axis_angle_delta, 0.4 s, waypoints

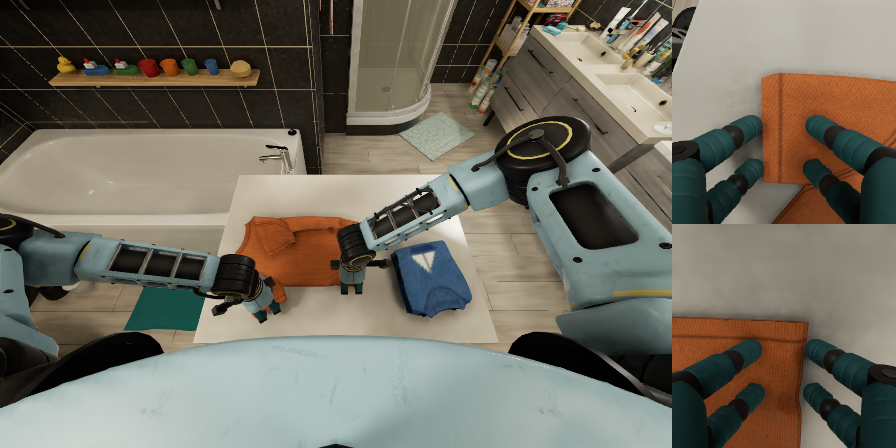R 304 -39 28, -1 0 -100, -100 -2 1, 29, tips 19 -23 131, 19 22 131, -19 22 131, -19 -23 131. L 241 189 28, -1 0 -100, 86 52 -1, 29, tips 19 23 131, 19 -23 131, -19 -23 131, -19 23 131. Base. Head 0 60. Camera 120 1 659, 50 0 -87, 0 -100 0

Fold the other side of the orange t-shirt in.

right position: -0.1 -0.1 -1.1; rotation: 0.02 -0.61 0.79 0.8; gripper: 2.9; thumb: 0.0 0.0 0.0; index: 0.0 0.0 0.0; middle: 0.0 0.1 0.0; ring: 0.0 0.0 0.0
left position: 0.0 0.0 -1.1; gripper: 2.9; thumb: 0.0 0.0 0.0; index: 0.0 0.0 0.1; middle: 0.0 0.1 0.0; ring: 0.0 0.0 0.0
base: 0.0 0.0 0.0
